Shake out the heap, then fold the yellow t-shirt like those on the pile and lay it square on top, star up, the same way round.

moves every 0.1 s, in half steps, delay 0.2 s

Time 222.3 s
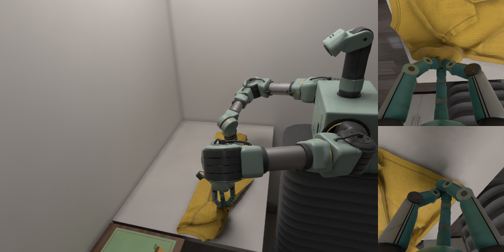C529 R544700505518598489586479453001t500499645i511492647m508506640e577622564 L518688438504600498489502599002t500509646i509495646m494497647e516594377

R483506507497528477500 L449516524492526477500
R483508507497528477500 L454518519493526479500
R485508506498528475500 L462520518496524480500
R486510508498528475500 L465524515497524482500
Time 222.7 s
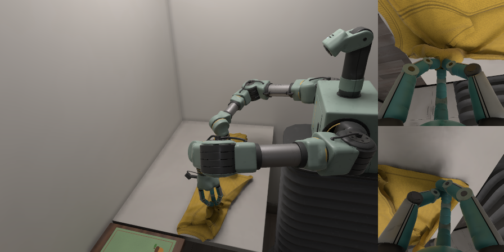C529 R541701507528594482573467440001t500499645i511492647m509506640e575624562 L509691441517598492505508600002t500509646i509495646m493497647e515596386

R488510507498526475500 L469528513497522482500
R489510505499526477500 L470532511497522482500
R491512504500524478500 L476534510497518484500
R493514503501520482500 L480536509498516486500
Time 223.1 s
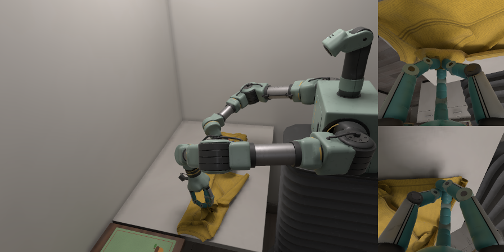C529 R538703508539589475556456430001t500499645i511492647m509506640e572627559 L503695444527595486519509598002t500509646i508495646m493497647e513602396

R494516502502516484500 L483536507498514486500
R496514502503516486500m490497504 L487536505498514486500
R496510502502512490500 L491528504e507552543
Le505534522
